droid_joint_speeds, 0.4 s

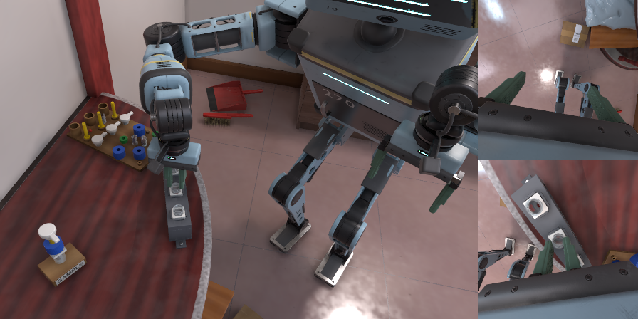R joints 113 47 -78 104 79 -93 24, 539 -239 97, 1 0 -100, 53 -85 0, 19. L joints 151 53 -83 131 116 -99 81, 380 206 297, 0 0 -100, 0 -100 0, 110. Torso joints 211. Base. Camera 961 229 805, -59 -40 -70, -63 77 9

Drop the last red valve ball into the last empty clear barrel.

[0.04, 0.02, 0.04, 0.02, 0.05, -0.06, 0.00, 0.83, 0.00, 0.00, 0.00, 0.00, 0.00, 0.00, 0.00, 0.00, 0.000, 0.000, 0.000, 0.000]
